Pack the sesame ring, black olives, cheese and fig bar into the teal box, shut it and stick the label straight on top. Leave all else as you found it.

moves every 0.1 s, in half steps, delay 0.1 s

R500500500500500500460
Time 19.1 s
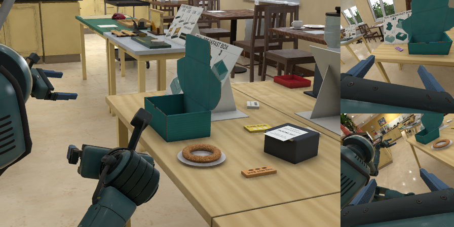C518 R472584440470524592594526524110e447612342 L418596616573523564552541425110e356627523

R508500496498504499460
R522500492497512498460
R538498484495522496460
R553498478495530493460
R561498474495534493467
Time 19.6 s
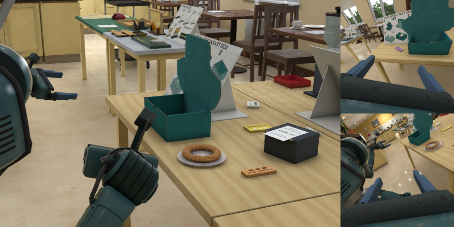C518 R479583437484527595597524509070e445610339 L418596616574523564552541425110e356627523

R564500474493534492500
R565498472492536494500
R565498472492536494500
R564498471493536492500
R565498470493536492500
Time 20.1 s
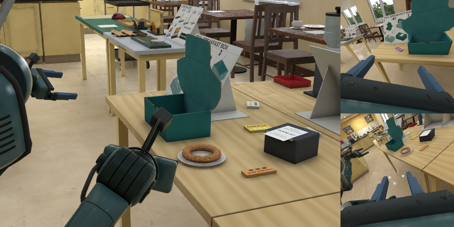C518 R498583429519534592595517474046e442604332 L418596616574523564552541425110e356627523

R563496468493536492500
R563496468493536492500
R563498468493536492500
R563498468492536494500
R564496467492536494500
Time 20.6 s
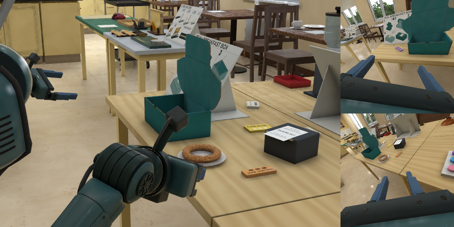C518 R512582421547537580584509447046e442598329 L418596616573523564552541425110e356627523

R564496467493538492500
R559496467493536492500
R552496470495530493500
R541498477495524496500
R528500484495516496500
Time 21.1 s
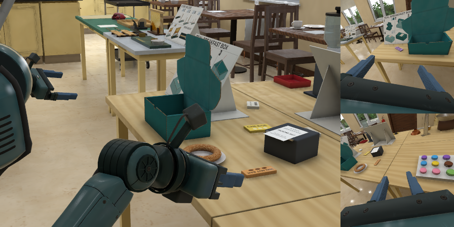C518 R527581413569537562566502425046e446598331 L418596616573523564552541425110e356627523

R515498491497510498500
hold
hold
L504500498500500500462
L524500483497504500500
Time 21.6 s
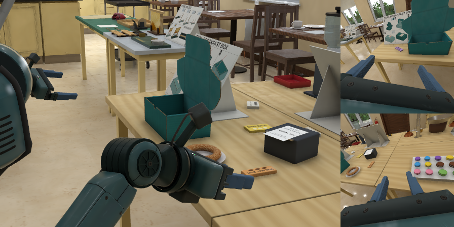C518 R529581412572537558563500422046e446598331 L419596616573523564552541425110e356627523

L549498467493510502500
L572496450489514504500
L590498438488518506500
L599498433486518504500
L600496431486520504500
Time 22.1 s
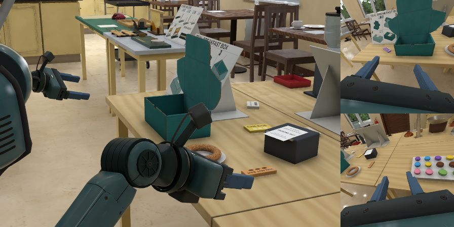C518 R529581412572537558563500422046e446598331 L438595603580530552541535416079e358627528

L600496431486520504500
L599496430486520504500
L599496430486520504500
L597494429486520504500
L595492425486520504500
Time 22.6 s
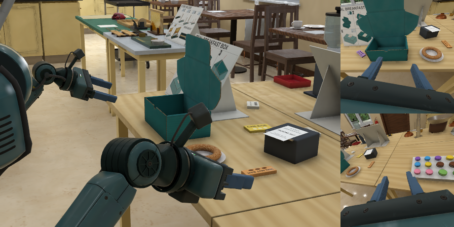C518 R529581412572538558563500422046e446598331 L464594585586539534525526407072e367625543

L592490422485520503500
L587488419485520503500
L584486416486520504500
L585484412486520504500
L582482412486520504500
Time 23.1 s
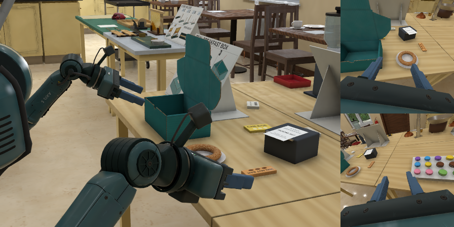C518 R529581412572538558563500422046e446598331 L487591563588546513507515401072e384618559

L581482411485520503500e586464545
L579482410486520502500e590464535
L577482413488520503500e593468525
L572482419488520503500e593474512
L555484437490516503500e574486500
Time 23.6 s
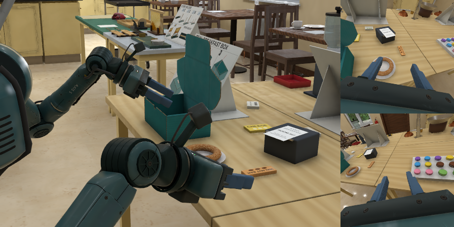C518 R529581412572538558563500422046e446599331 L507587542586550494491504400072e407609568

L538490456492512501500
L519494476
hold
hold
hold
hold
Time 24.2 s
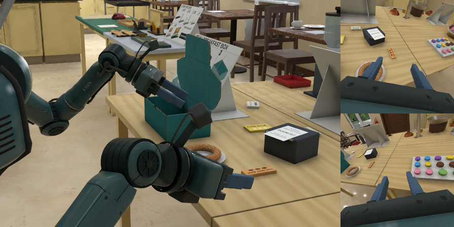C518 R529581412572537558563500422046e446598331 L512586536586550488486500401072e414608567

B500501500
B500503500
B499505500
B499506500
B498507499
B498508499
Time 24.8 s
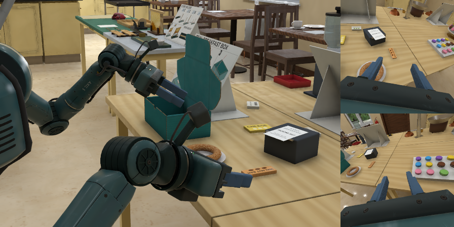C518 R528581414572537558563500422046e446598334 L511586538586550488486500401072e413609569

B498510499
B498512500
B498513499
B498514499
B498516499
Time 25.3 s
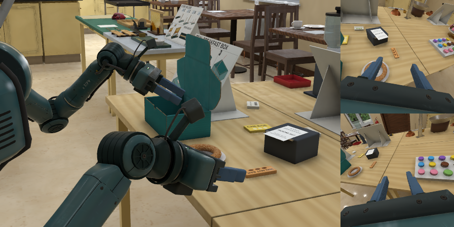C518 R526581420572537558562500422046e443598340 L509586544586550488486500401072e412609575

B497517499
B496519499
R500500500 B496520499
B496521499
B497522499
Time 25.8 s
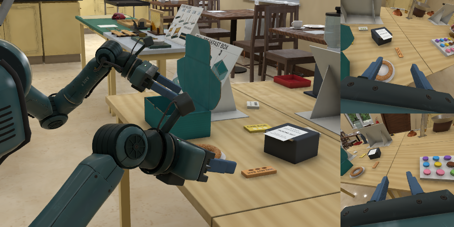C518 R523581428573537558562500422046e440598349 L507586552586550487485500401072e409609585

B496524499
B496525498
B495526498
B495527498
B495528499
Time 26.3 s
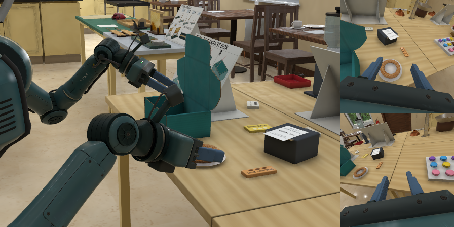C518 R519581441573537557562500421046e436598362 L503586565586550487485500401072e406609598

B495529499
B495531498
B495532498
B494533498
B494533498
